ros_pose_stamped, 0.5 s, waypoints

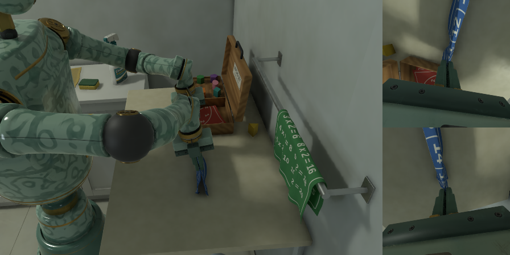R 493 -88 130, 16 1 -99, 99 -1 16, 3. L 495 146 129, 16 -1 -99, -99 1 -16, 3. Base. Camera 437 -788 805, 4 80 -60, 100 -8 -4
right_pose: {position: {x: 0.4926, y: -0.0883, z: 0.1295}, orientation: {x: 0.709, y: 0.701, z: 0.061, w: 0.055}}
right_gripper: {position: 0.0026}
left_pose: {position: {x: 0.4948, y: 0.1461, z: 0.1289}, orientation: {x: -0.700, y: 0.710, z: -0.061, w: 0.055}}
left_gripper: {position: 0.0027}
base: {forward: 0.0000, left: 0.0000, turn_left: 0.000}

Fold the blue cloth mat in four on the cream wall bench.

right_pose: {position: {x: 0.5245, y: -0.0943, z: 0.1423}, orientation: {x: 0.702, y: 0.696, z: 0.106, w: 0.105}}
right_gripper: {position: 0.0033}
left_pose: {position: {x: 0.5280, y: 0.1394, z: 0.1417}, orientation: {x: -0.693, y: 0.706, z: -0.108, w: 0.100}}
left_gripper: {position: 0.0047}
